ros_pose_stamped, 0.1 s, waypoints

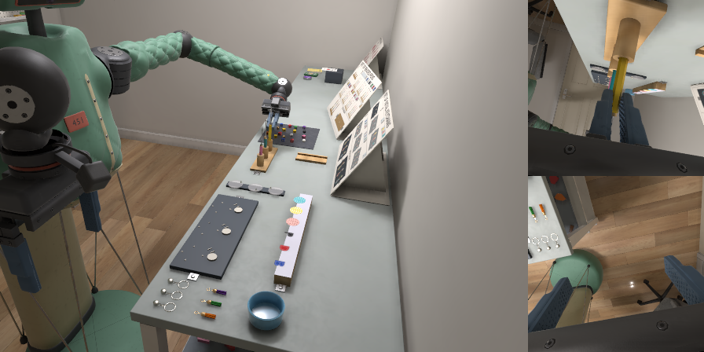R 508 -537 1192, 0 0 -100, 0 -100 0, 110. L 563 528 969, -1 -87 -50, 100 -1 0, 10. Base. Camera 834 -859 1526, -18 86 -48, 97 23 4
right_pose: {position: {x: 0.5076, y: -0.5375, z: 1.1918}, orientation: {x: -1.000, y: 0.000, z: 0.001, w: 0.000}}
right_gripper: {position: 0.1100}
left_pose: {position: {x: 0.5625, y: 0.5281, z: 0.9688}, orientation: {x: 0.615, y: 0.608, z: -0.357, w: 0.353}}
left_gripper: {position: 0.0101}
base: {forward: 0.0000, left: 0.0000, turn_left: 0.000}

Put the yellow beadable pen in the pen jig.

right_pose: {position: {x: 0.5072, y: -0.5373, z: 1.1920}, orientation: {x: -1.000, y: 0.000, z: 0.001, w: 0.001}}
left_pose: {position: {x: 0.5627, y: 0.5281, z: 0.9609}, orientation: {x: 0.616, y: 0.608, z: -0.356, w: 0.353}}
left_gripper: {position: 0.0063}
base: {forward: 0.0000, left: 0.0003, turn_left: 0.000}
